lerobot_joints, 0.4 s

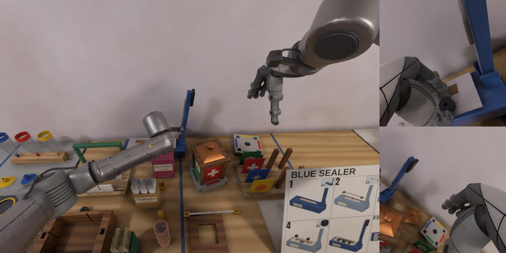R joints 68 75 -31 123 -103 97 -121, 508 -238 410, 0 0 -100, 100 0 0, 104, tips 9 -10 133, 25 112 135, 7 113 135, -11 113 131. L joints 51 25 -59 90 21 -83 74, 716 58 82, -1 0 -100, -99 -14 1, 17, tips 16 -34 134, 26 -69 135, 7 -66 135, -11 -44 63. Torso joints 761. Base. Head -6 40. Camera 140 -9 669, 76 -7 -65, -10 -100 0
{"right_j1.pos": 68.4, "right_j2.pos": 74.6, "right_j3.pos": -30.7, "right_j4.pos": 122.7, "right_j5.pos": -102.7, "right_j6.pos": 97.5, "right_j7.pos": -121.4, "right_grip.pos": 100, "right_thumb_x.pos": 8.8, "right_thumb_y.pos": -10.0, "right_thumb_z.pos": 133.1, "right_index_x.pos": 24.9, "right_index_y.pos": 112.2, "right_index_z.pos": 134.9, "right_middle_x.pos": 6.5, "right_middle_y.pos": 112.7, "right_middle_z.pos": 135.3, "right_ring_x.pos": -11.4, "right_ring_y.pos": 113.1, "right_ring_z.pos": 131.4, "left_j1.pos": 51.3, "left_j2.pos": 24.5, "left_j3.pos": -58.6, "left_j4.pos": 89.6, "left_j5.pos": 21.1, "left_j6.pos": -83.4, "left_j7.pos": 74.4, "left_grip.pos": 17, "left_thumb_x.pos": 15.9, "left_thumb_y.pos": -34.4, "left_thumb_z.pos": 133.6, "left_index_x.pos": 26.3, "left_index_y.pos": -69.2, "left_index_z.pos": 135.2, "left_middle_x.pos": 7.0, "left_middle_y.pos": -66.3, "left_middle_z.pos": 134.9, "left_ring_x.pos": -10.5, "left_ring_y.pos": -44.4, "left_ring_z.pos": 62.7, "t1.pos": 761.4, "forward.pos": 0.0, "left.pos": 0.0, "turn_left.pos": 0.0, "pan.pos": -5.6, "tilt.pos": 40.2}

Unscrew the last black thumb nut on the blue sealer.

{"right_j1.pos": 68.5, "right_j2.pos": 74.5, "right_j3.pos": -30.7, "right_j4.pos": 122.6, "right_j5.pos": -102.7, "right_j6.pos": 97.6, "right_j7.pos": -121.4, "right_grip.pos": 100, "right_thumb_x.pos": 8.8, "right_thumb_y.pos": -9.9, "right_thumb_z.pos": 133.1, "right_index_x.pos": 24.9, "right_index_y.pos": 112.2, "right_index_z.pos": 134.9, "right_middle_x.pos": 6.5, "right_middle_y.pos": 112.7, "right_middle_z.pos": 135.4, "right_ring_x.pos": -11.4, "right_ring_y.pos": 113.1, "right_ring_z.pos": 131.4, "left_j1.pos": 52.9, "left_j2.pos": 15.6, "left_j3.pos": -56.4, "left_j4.pos": 80.6, "left_j5.pos": 15.1, "left_j6.pos": -100.1, "left_j7.pos": 94.6, "left_grip.pos": 17, "left_thumb_x.pos": 15.8, "left_thumb_y.pos": -33.7, "left_thumb_z.pos": 132.9, "left_index_x.pos": 26.3, "left_index_y.pos": -70.0, "left_index_z.pos": 135.2, "left_middle_x.pos": 6.7, "left_middle_y.pos": -67.4, "left_middle_z.pos": 135.1, "left_ring_x.pos": -10.5, "left_ring_y.pos": -43.5, "left_ring_z.pos": 64.0, "t1.pos": 760.9, "forward.pos": 0.0, "left.pos": 0.0, "turn_left.pos": 0.0, "pan.pos": -5.6, "tilt.pos": 40.2}
